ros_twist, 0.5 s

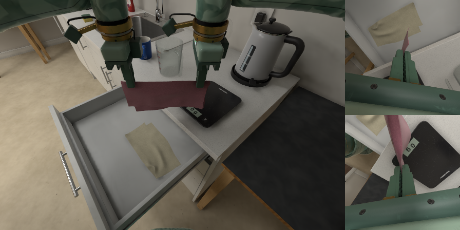R 487 -75 1083, 2 -1 -100, 100 1 2, 2. L 485 117 1084, 0 -1 -100, 100 1 0, 2. Base. Head 0 50. Camera 157 1 1334, 64 0 -77, 0 -100 0

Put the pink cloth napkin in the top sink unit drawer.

right_twist: {linear: {x: 0.000, y: 0.000, z: 0.000}, angular: {x: 0.00, y: 0.00, z: 0.00}}
right_gripper: {position: 0.000}
left_twist: {linear: {x: 0.000, y: 0.000, z: 0.000}, angular: {x: 0.00, y: 0.00, z: 0.00}}
left_gripper: {position: 0.000}
cmd_vel: {linear: {x: -0.021, y: 0.011}, angular: {z: 0.238}}
head: {pan: 0.00, tilt: 0.00}
